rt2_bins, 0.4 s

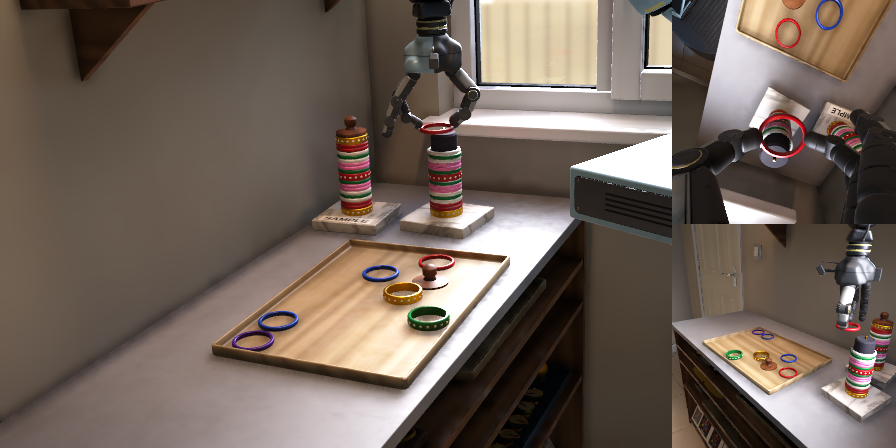R 665 52 238, -1 1 -100, 69 72 0, 52, tips 0 -39 164, 30 95 176, 0 36 167, -30 95 176. Camera -699 1263 671, 78 -54 -33, -59 -80 -8

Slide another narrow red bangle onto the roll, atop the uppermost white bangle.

0 150 95 129 128 128 128 193 128 128 128 128 128 128 128 128 128 128 128 128
